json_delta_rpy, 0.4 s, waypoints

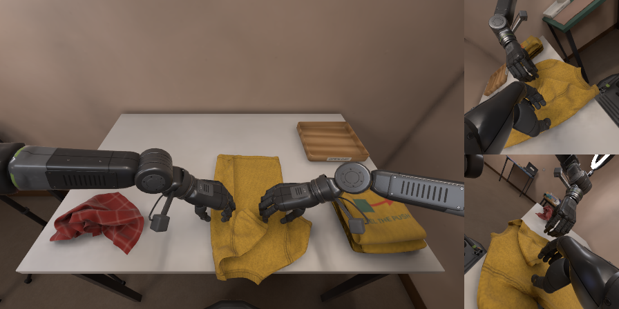R 360 -119 834, -2 25 -97, 3 97 25, 36, tips 15 21 124, 20 72 126, 4 72 125, -12 72 122, -28 74 109. L 357 44 849, 0 -3 -100, -9 100 -3, 27, tips 15 -26 125, 21 -67 125, 4 -68 125, -13 -68 122, -28 -70 109. Base. Head 0 42. Camera 110 0 1349, 69 0 -72, 0 -100 0

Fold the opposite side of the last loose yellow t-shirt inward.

{"right": {"position": {"x": 91.6, "y": -57.1, "z": 47.6}, "rotation": {"roll": -10.8, "pitch": -1.2, "yaw": -2.8}, "thumb": {"thumb_x": -0.1, "thumb_y": 0.1, "thumb_z": 0.0}, "index": {"index_x": 0.1, "index_y": 0.7, "index_z": -0.2}, "middle": {"middle_x": 0.0, "middle_y": 0.1, "middle_z": 0.0}, "ring": {"ring_x": 0.3, "ring_y": -0.8, "ring_z": -0.3}, "little": {"little_x": -0.2, "little_y": 0.2, "little_z": 0.1}}, "left": {"position": {"x": -9.1, "y": -84.8, "z": 28.2}, "rotation": {"roll": 3.7, "pitch": 0.4, "yaw": -6.4}, "thumb": {"thumb_x": 0.1, "thumb_y": 0.0, "thumb_z": 0.0}, "index": {"index_x": 0.0, "index_y": 0.1, "index_z": 0.0}, "middle": {"middle_x": -0.5, "middle_y": -0.2, "middle_z": 0.3}, "ring": {"ring_x": 0.0, "ring_y": -0.1, "ring_z": 0.0}, "little": {"little_x": 0.1, "little_y": -0.7, "little_z": 0.0}}, "base": {"forward": 0.0, "left": 0.1, "turn_left": 0.0}, "head": {"pan": -0.2, "tilt": 0.0}}
